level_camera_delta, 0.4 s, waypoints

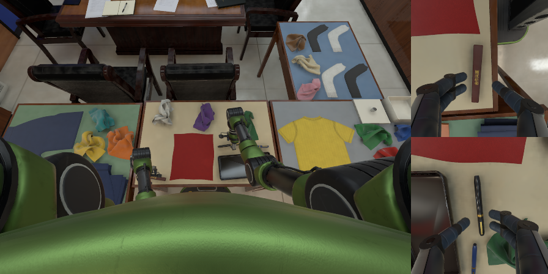R 158 968 340, 0 100 0, -15 0 99, 33, tips 0 -26 146, 12 25 146, -12 25 146. L -306 965 128, 0 100 0, -17 0 -98, 44, tips 0 31 145, 12 -30 147, -12 -30 147. Base. Head 0 69. Camera 1808, 0 93 36, 100 0 0

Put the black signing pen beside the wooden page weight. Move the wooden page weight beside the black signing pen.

R498535498500500500489t500503500i500497501m500497501 L495537508500498500472t500481495i500516496m500516496
